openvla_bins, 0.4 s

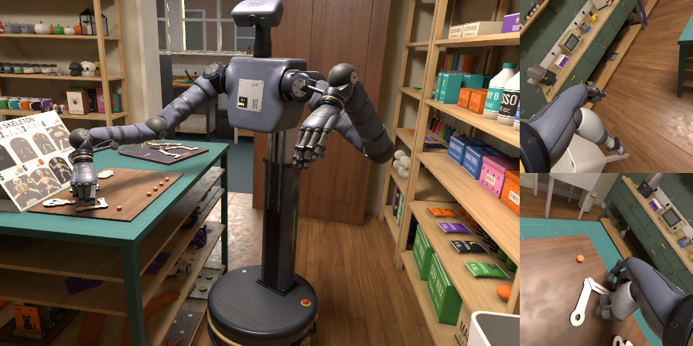R -550 101 1210, -2 95 31, 40 30 -87, 16, tips 17 25 107, 17 69 108, 6 43 74, -10 41 66, -21 39 60. L 129 -37 932, -2 95 32, 64 -23 74, 96, tips 15 12 123, 21 -106 124, 4 -106 125, -13 -107 122, -28 -104 102. Base. Camera 1382, 3 -95 -32

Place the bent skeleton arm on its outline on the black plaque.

128 132 130 128 128 127 43 128 128 128 128 128 128 128 128 128 128 128 128 128 128 128 128 128 128 128 128 128 255 128 128 128 128 128 128 128 128 128 128 128 128 128 128 128 128 128 128
